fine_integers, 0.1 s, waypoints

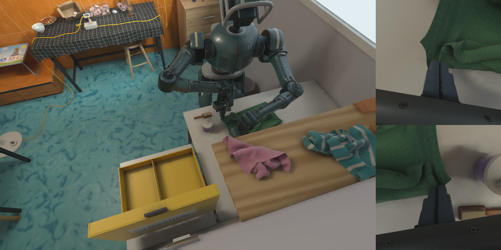R 350 -66 845, 18 7 -98, 37 -93 0, 3. L 498 -3 844, -7 -3 -100, -38 93 0, 2. Base. Camera 921 -278 1730, -50 0 -86, 4 100 -3
34952,-6646,84451,-30335,-5890,-3038,258,49807,-311,84445,5879,-30089,209,195,0,0,0

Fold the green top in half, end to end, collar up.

34992,-6668,85606,-30335,-5900,-3038,0,49833,-345,85594,5862,-30070,238,12,28,12,3
